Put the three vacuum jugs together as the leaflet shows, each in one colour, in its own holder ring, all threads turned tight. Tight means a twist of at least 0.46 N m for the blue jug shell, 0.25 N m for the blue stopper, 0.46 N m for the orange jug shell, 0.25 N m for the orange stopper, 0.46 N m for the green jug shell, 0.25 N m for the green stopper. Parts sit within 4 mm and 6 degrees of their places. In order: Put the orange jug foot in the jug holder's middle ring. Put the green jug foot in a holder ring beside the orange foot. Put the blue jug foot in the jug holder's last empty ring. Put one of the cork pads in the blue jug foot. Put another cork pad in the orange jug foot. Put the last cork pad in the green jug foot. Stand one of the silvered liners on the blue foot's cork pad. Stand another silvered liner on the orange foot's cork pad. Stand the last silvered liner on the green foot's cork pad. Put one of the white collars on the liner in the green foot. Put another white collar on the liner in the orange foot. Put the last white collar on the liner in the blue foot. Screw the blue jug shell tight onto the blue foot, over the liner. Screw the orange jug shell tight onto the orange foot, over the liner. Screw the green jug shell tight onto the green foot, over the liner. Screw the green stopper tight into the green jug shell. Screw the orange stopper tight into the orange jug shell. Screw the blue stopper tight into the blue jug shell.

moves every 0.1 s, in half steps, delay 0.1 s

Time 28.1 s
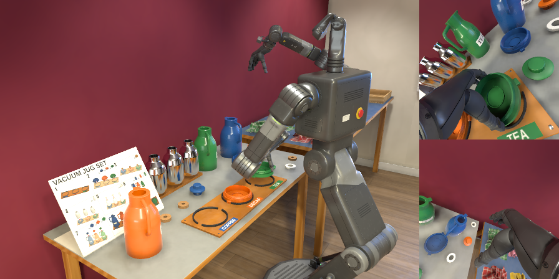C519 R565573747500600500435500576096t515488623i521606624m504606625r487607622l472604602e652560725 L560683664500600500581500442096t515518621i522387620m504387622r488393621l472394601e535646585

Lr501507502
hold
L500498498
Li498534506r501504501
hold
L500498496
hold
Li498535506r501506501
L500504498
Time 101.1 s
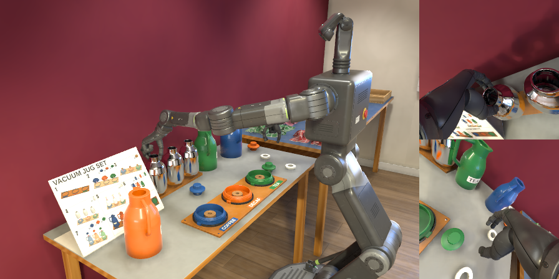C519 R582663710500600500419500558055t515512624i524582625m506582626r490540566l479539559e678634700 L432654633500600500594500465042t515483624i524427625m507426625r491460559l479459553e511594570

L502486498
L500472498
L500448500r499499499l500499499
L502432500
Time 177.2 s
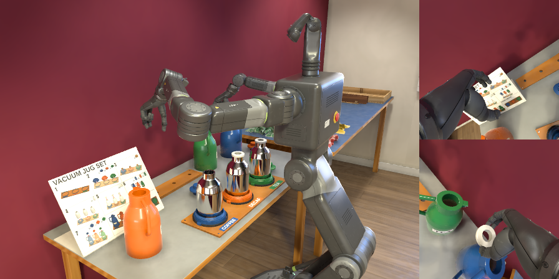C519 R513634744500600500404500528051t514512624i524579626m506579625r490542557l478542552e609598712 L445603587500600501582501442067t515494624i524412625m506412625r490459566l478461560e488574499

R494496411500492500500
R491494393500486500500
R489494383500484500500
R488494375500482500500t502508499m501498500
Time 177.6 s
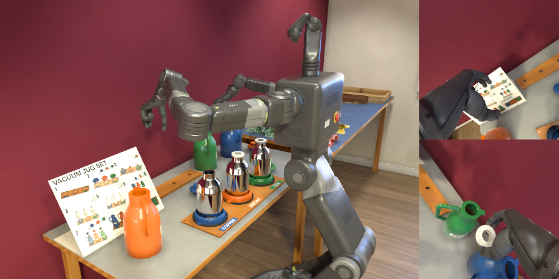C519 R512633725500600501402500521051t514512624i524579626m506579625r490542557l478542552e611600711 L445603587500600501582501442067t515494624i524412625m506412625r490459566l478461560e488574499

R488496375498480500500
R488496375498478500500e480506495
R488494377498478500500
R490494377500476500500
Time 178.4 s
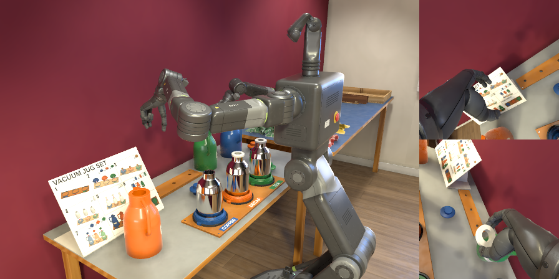C519 R506632673500600500401500490052t516513624i524579626m507579625r490542557l478542552e601605708 L445603587500600501582501442067t515494624i524412625m506412625r490459566l478461560e488574499

R490494379500474500500
R490494377498474500500
R490494375498474500500e430504464
R490494377500474500500e428500459
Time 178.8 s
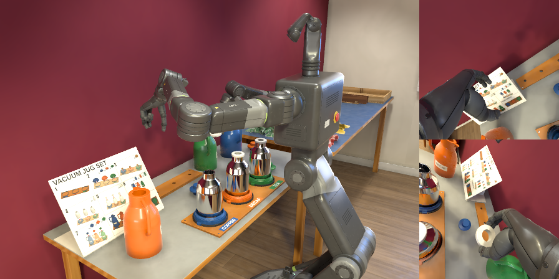C519 R504632648500600500404500471052t516513624i524579626m507579625r490542557l478542552e588607702 L445604587500600501582501442067t515494624i524412625m506412625r490459566l478461560e488574499

R490494379500476502500e429502451
R490496377498478502500e429502443
R490496377498478500500e428500437
R490494377500478500500
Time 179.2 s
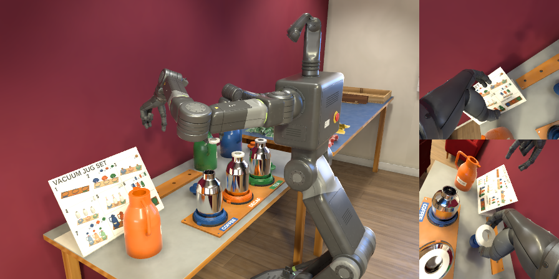C519 R501631622500600500410500456052t516513624i524579626m507579625r490542557l478542552e573607692 L445603587500600501582501442067t515494624i524412625m506412625r490459566l478461560e488573499

R490494377500478500500
R492494379500480502500
R492494379498482502500t500507500m500497500e439478424
R493494387498486502500e442448438
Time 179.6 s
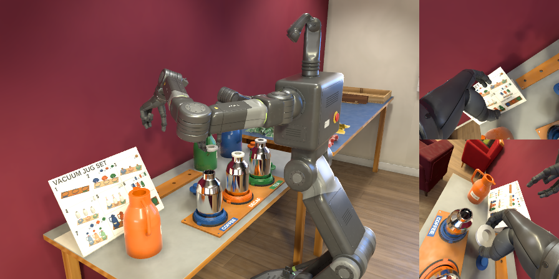C519 R498630597500600500418500442052t516513624i524579626m507579625r490542557l478542552e559607677 L445604587500600501582501442067t515494624i524412625m506412625r490459566l478461560e488574499

R492494401498490502500e447428449
R495496428500492500500e460432459
R497496452e474452468
R500496476e487474483
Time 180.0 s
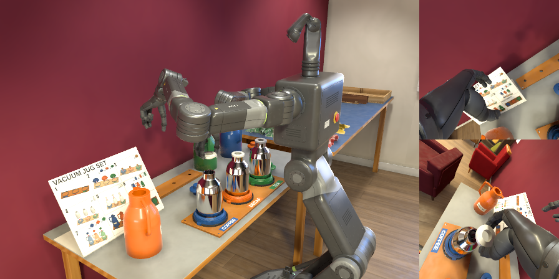C519 R497630578501600501423501436052t515512624i524579626m507579626r490542557l478542552e549594666 L445603587500600501582501442067t515494624i524412625m506412625r490459566l478461560e488574500

R502496492498500502500
hold
hold
R504498502
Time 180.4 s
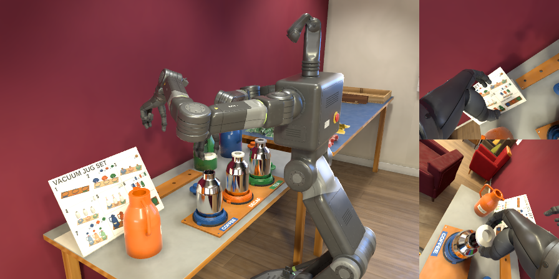C519 R496630576500600500423500436052t515512624i524579626m507579626r490542557l478542552e547591664 L445603587500600501582501442067t515494624i524412625m506412625r490459566l478461560e488574500

hold
hold
hold
R502510500e498498496
R502522500e498498496
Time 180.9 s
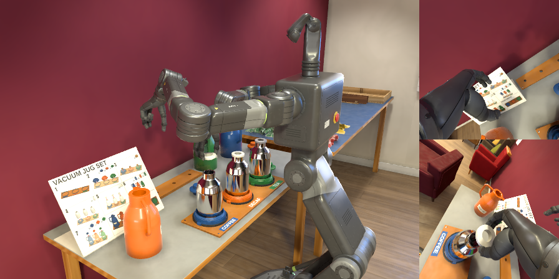C519 R496630576500600500423500436052t515512624i524579626m507579626r490542557l478542552e547591664 L445603587500600501582501442067t515494624i524412625m506412625r490459566l478461560e488574500

R502532502e500506498
R502538502
R502542500
R502540500
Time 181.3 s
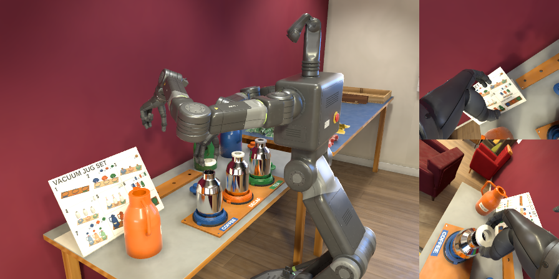C519 R496637576500600500423500436052t515512624i524579626m507579626r490542557l478542552e548593664 L445604587500600501582501442067t515494624i524412625m506412625r490459566l478461560e488574500

R502538500
R502530500
R504524500
R504516502
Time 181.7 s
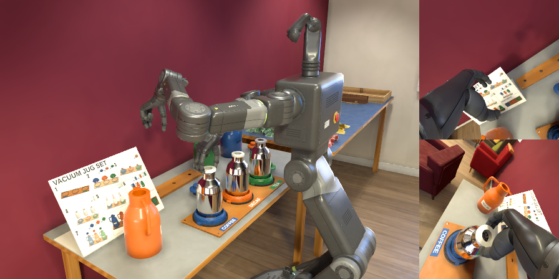C519 R496645576500600500423500436052t515512624i524579626m507579626r490542557l478542552e549598664 L445603587500600501582501442067t515494624i524412625m506412625r490459566l478461560e488574500

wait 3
Rt500504500i500498500m500498500
Rt500499500i500499500m500499500
Ri500501500m500501500
Rt500498500i500502500m500502500
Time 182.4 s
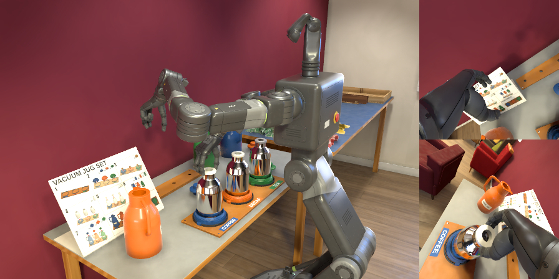C519 R496646576500600500423500436053t515511624i524579626m507579626r490542557l478542552e549599664 L445603587500600501582501442067t515494624i524412625m506412625r490459566l478461560e488574500

R502500500t500498500i500503500m500503500
Rt500497500i500503500m500503500
Rt500493500i500509500m500509500r500499502l500499501
Rt500493500i500509500m500510500r500499504l501498505
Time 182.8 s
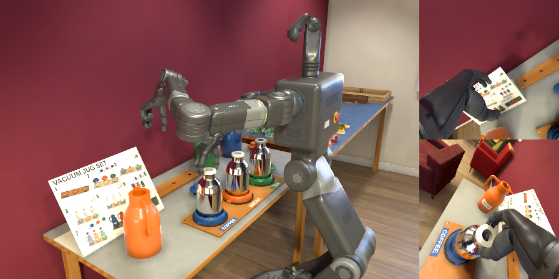C519 R496647576500600500423500436059t515509624i524583626m507582626r490542557l478542552e549599664 L445604587500600501582501442067t515494624i524412625m506412625r490459566l478461560e488574500

hold
Rl500499502
Rr500500502l500500502
Rr500500502
hold
Rr500500502l500500502
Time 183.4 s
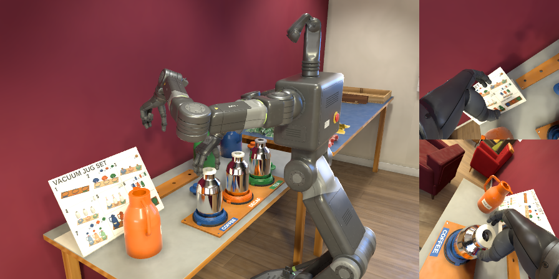C519 R496647576500600500423500436074t515502624i524591626m507592626r490541563l478540557e549599664 L445603587500600501582501442067t515494624i524412625m506412625r490459566l478461560e488574500

Rr500500502
hold
Rr500500501
R504494500t500497500i500503500m499503500r500499501l501499501
R504478500t500492500i500509500m499508500
R504460506t500492500m500508500
R506446528500502500500
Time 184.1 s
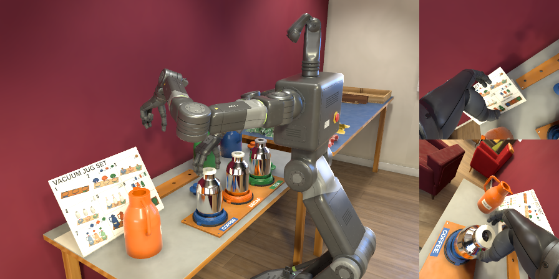C519 R496645576500600500423500436081t515499624i524595626m506595626r490540566l479539560e549598664 L445604587500600501582501442067t515494624i524412625m506412625r490459566l478461560e488574500

R512442559500504500500
R520456593500506500500e532472572
R525474620500508500500e552480593
R526490628500510500500
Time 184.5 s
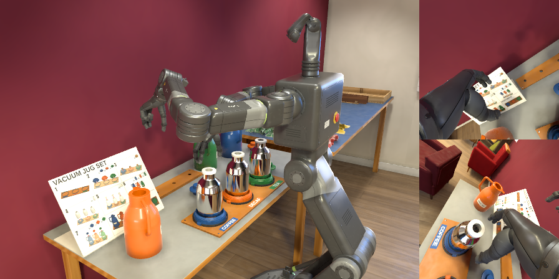C519 R498635587500600500421500438092t515493624i524600626m507600626r490540566l479539560e552593674 L445603587500600501582501442067t515494624i524412625m506412625r490459566l478461560e488574500

R526496630500512498500
R526498628500512498500
R524498628500512498500
R526500628502512500500e586492567
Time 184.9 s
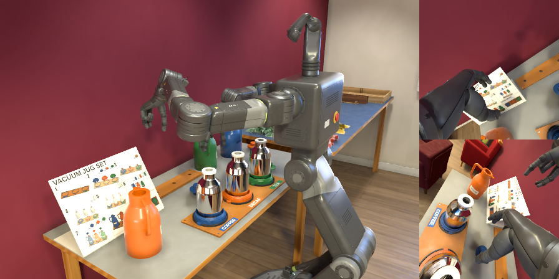C519 R503634614500600499416500445092t515493624i524600626m507600626r490540566l479539560e568592693 L445603587500600501582501442067t515494624i524412625m506412625r490459566l478461560e488574500

R526500630502514500500e588486562
R526500632500516500500
R526498632500516498500
R526498628500516498500
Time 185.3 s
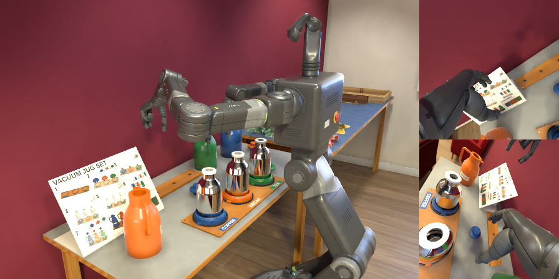C519 R507634641500600500411500454092t515493624i524600626m507600626r490540566l479539560e587590706 L445604587500600501582501442067t515494624i524412625m506412625r490459566l478461560e488574499

R526500630500516500500
R526500630500516500500
R526500630500516500500e571490516
R526498630500516500500e563488512
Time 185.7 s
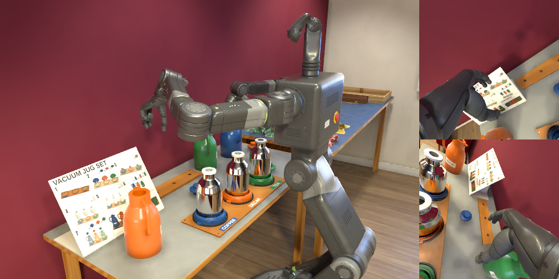C519 R512634668500600500407500464092t515493624i524600626m507600626r490540566l479539560e604589713 L445603587500600501582501442067t515494624i524412625m506412625r490459566l478461560e488574499

R526498630502516500500e560486510
R526500630502516500500
R526500630500516500500
R526500630500514500500
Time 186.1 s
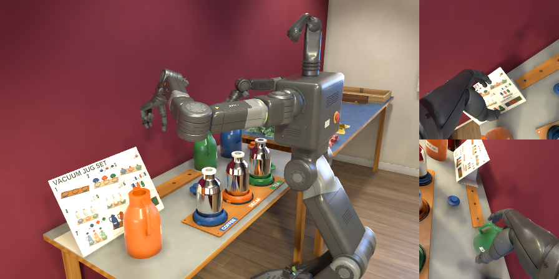C519 R517635695500600500403500475092t515493624i524600626m507600626r490540566l479539560e617587715 L445604587500600501582501442067t515494624i524412625m506412625r490459566l478461560e488574499

R526498630500514500500
R526498630502514500500
R524500628502512500500
R524500628500512500500e490496499
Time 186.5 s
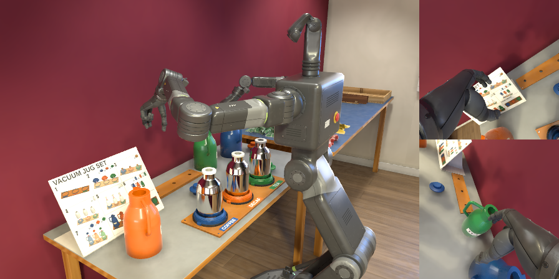C519 R521635722500600500401500485092t515493624i524600626m507600626r490540566l479539560e621587715 L445603587500600501582501442067t515494624i524412625m506412625r490459566l478461560e488574499

R524498628500512500500
R524498622502510500500
R521498608502508500500
R517498583
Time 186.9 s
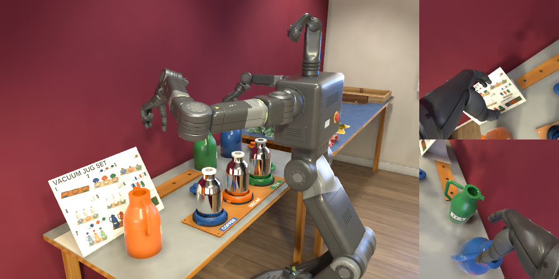C519 R526635749500600499400500493092t515493624i524600626m507600626r490540566l479539560e617587715 L445603587500600501582501442067t515494624i524412625m506412625r490459566l478461560e488574499

R512496557502504500500
R506496526
R503498508
hold
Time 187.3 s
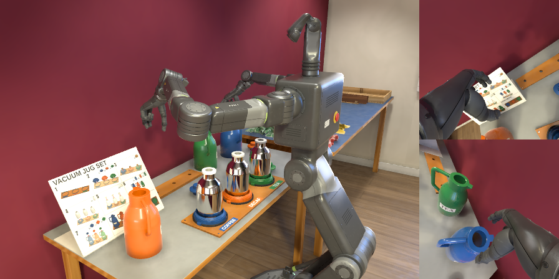C519 R528635762500600500400500496092t515493624i524600626m507600626r490540566l479539560e609587714 L445603587500600501582501442067t515494624i524412625m506412625r490459566l478461560e488574499

hold
hold
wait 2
R500496496
hold
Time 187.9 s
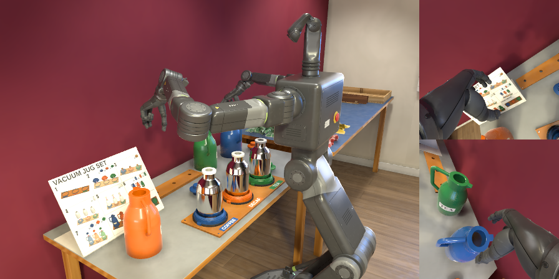C519 R528635762500600500400500496092t515493624i524600626m507600626r490540566l479539560e609587714 L445603587500600501582501442067t515494624i524412625m506412625r490459566l478461560e488574499

hold
hold
R500510498
R500524498
R502536496
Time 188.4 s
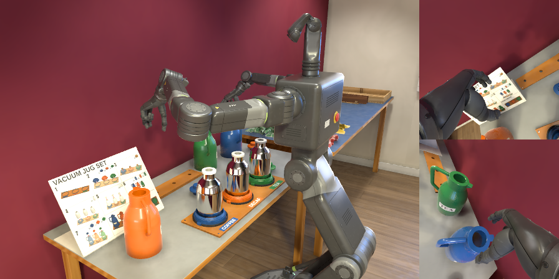C519 R528637762500600500400500496092t515493624i524600626m507600626r490540566l479539560e609587714 L445603587500600501582501442067t515494624i524412625m506412625r490459566l478461560e488574499

R502538498
R502538498
R502534498500500500500
R502528498
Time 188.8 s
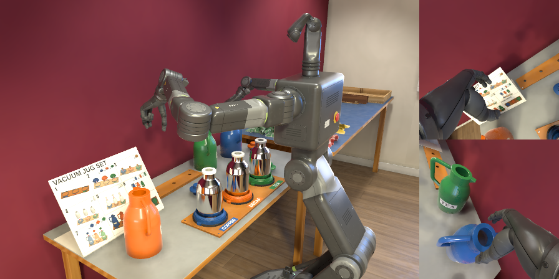C519 R528645762500600500400500496092t515493624i524600626m507600626r490540566l479539560e609591713 L445603587500600501582501442067t515494624i524412625m506412625r490459566l478461560e488574499

R500520498
R500512498
R502504498
hold
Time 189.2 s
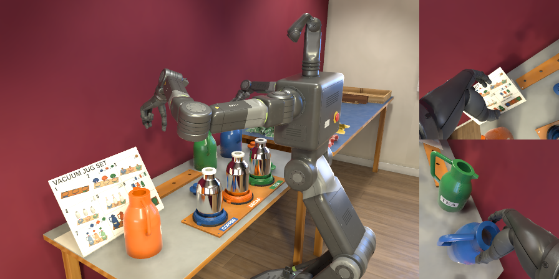C519 R528649761500600500400500496092t515493624i524600626m507600626r490540566l479539560e608594713 L445603587500600501582501442067t515494624i524412625m506412625r490459566l478461560e488574499

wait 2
Rt500503500i500498500m500498500
Rt500506500i500496500m500496500
hold
Rt500505500i500496500m500496500
Rt500505500i500496500m500496500
Rt500505500m500496500
Rt500505500i500496500m500496500
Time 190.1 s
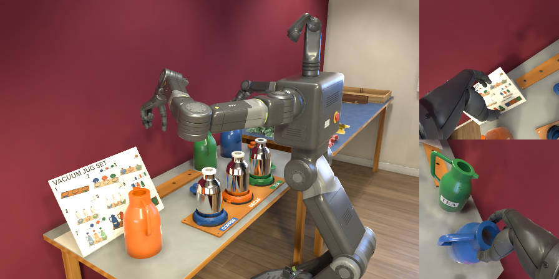C519 R528649761500600500400500496077t515502624i524593626m507594626r490540566l479539560e608594713 L445603587500600501582501442067t515494624i524412625m506412625r490459566l478461560e488574499

Rt499500500i500496500m500495500
Rt500499500m500495500
Ri500496500m500495500
Rm500501500
Ri500496500
Rt500509501i500498500m500496499
